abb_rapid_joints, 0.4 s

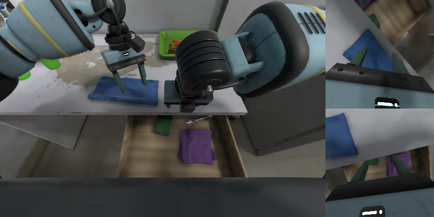R joints 135 25 -92 124 -101 91 101, 449 -61 186, 31 -1 -95, -3 -100 0, 70. L joints 125 26 -78 87 -74 102 -82, 517 99 204, -29 -12 -95, -55 83 6, 70. Torso joints 242. Base. Head 0 57. Camera 233 0 500, 54 0 -84, 0 -100 0
T_ROB_R: MoveAbsJ [135.1,25.3,-91.8,124.4,-100.5,90.5,101.0], vmax, fine, tool0;
T_ROB_R: g_MoveTo 70.3;
T_ROB_L: MoveAbsJ [124.6,26.4,-77.9,87.4,-73.9,102.3,-81.7], vmax, fine, tool0;
T_ROB_L: g_MoveTo 69.5;
Set_torso [242.4];
Set_base [0.0,0.0,0.0];
Set_head [-0.1,57.4];

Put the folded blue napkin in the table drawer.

T_ROB_R: MoveAbsJ [136.2,16.5,-92.0,118.2,-102.8,91.5,103.9], vmax, fine, tool0;
T_ROB_L: MoveAbsJ [129.2,23.5,-85.2,75.2,-73.2,103.6,-106.8], vmax, fine, tool0;
Set_head [-0.2,57.2];
